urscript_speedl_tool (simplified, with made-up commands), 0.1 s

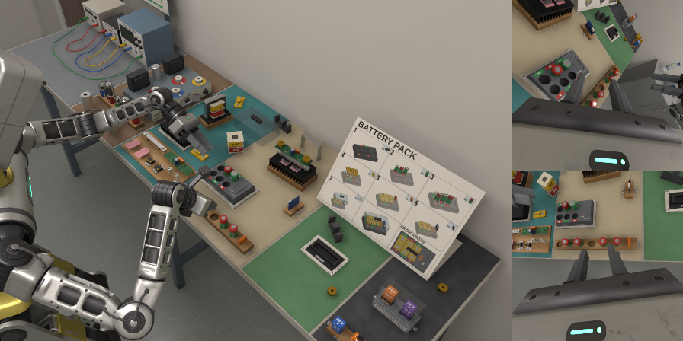R -131 998 857, 33 77 55, 82 4 -57, 35. L -150 1013 1087, 67 55 -50, -24 -47 -85, 44. Base. Camera 1186, 0 71 70, 100 -1 0

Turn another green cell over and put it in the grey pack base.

right: speedl(in_tool([-0.051, 0.094, 0.205, -0.22, -0.54, 0.19]), a=5)
right: rq_move(174)
left: speedl(in_tool([0.024, 0.098, -0.071, -0.52, 0.41, -0.19]), a=5)
left: rq_move(153)
set_base([0.000, 0.000, 0.00])
